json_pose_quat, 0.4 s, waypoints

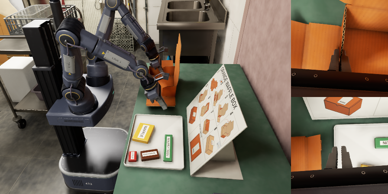R 517 -251 88, 47 2 -88, 6 -100 0, 8. L 494 187 18, 44 1 -90, 4 -100 1, 2. Base. Camera 547 -1113 744, -11 81 -57, 99 11 -4
{"right": {"position": [0.517, -0.251, 0.088], "rotation": [0.005, -0.970, -0.028, -0.243], "gripper": 0.008}, "left": {"position": [0.494, 0.187, 0.018], "rotation": [0.002, -0.974, -0.021, -0.226], "gripper": 0.002}, "base": [0.000, 0.000, 0.000]}

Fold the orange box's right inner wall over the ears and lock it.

{"right": {"position": [0.509, -0.241, 0.035], "rotation": [0.005, -0.970, -0.026, -0.240], "gripper": 0.049}, "left": {"position": [0.493, 0.190, 0.006], "rotation": [0.005, -0.974, -0.029, -0.226], "gripper": 0.000}, "base": [0.000, 0.001, 0.000]}
